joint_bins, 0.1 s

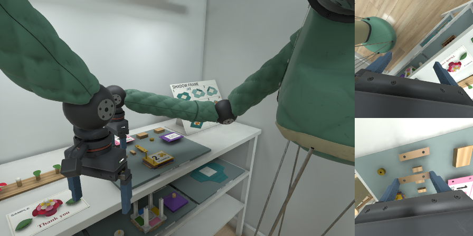R joints 42 10 -59 91 41 -104 160, 716 118 69, 0 0 -100, 99 -17 0, 80. L joints -52 126 6 139 60 -41 14, 433 375 136, 0 -1 -100, 93 36 0, 110. Torso joints 871. Base. Camera 93 570 442, 56 -77 -31, -80 -60 3

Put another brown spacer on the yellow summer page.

124 134 127 140 129 125 133 171 128 128 128 128 128 128 128 255 128 128 128 128
